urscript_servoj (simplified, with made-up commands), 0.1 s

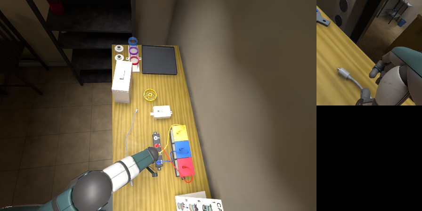R joints 59 61 88 69 -165, 251 -364 848, -15 -5 -99, -32 95 0, 14, tips 17 26 106, 17 68 108, 6 44 74. Torso joints 718. Base. Camera 269 -382 1818, 39 -14 -91, -4 -99 14
servoj([1.0300, 1.0639, 1.5289, 1.2122, -2.8750])
rq_move(217)
set_thumb([0.017, 0.026, 0.106])
set_index([0.017, 0.068, 0.108])
set_middle([0.006, 0.044, 0.074])
set_torso([0.718])
set_base([0.000, 0.000, 0.0000])

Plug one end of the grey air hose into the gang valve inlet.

servoj([1.0343, 1.0653, 1.5321, 1.2070, -2.8779])
rq_move(220)
set_thumb([0.017, 0.028, 0.106])
set_index([0.017, 0.066, 0.107])
set_base([0.000, 0.000, -0.0001])
